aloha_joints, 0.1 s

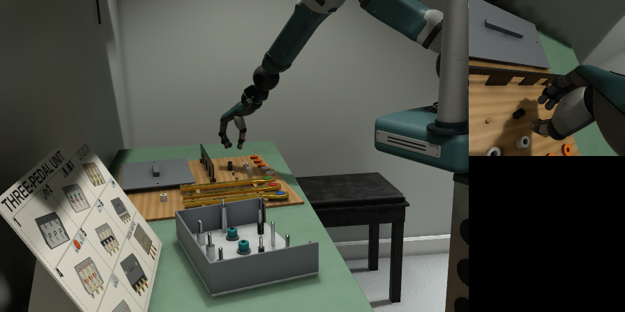R joints -27 47 94 2 0, 626 301 869, 0 0 -100, 89 45 0, 26, tips 15 26 124, 24 67 126, 7 68 125. Torso joints 640. Base. Camera -758 1020 1261, 86 -44 -27, -47 -88 -4
[-0.465, 0.820, 1.636, 0.039, 0.002, 0.27, 0.015, 0.026, 0.124, 0.024, 0.067, 0.126, 0.007, 0.068, 0.125, 0.640, 0.000, 0.000, 0.000]

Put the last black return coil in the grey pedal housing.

[-0.481, 0.880, 1.601, 0.012, 0.001, 0.27, 0.015, 0.026, 0.124, 0.024, 0.068, 0.125, 0.007, 0.068, 0.125, 0.640, 0.000, 0.000, 0.000]
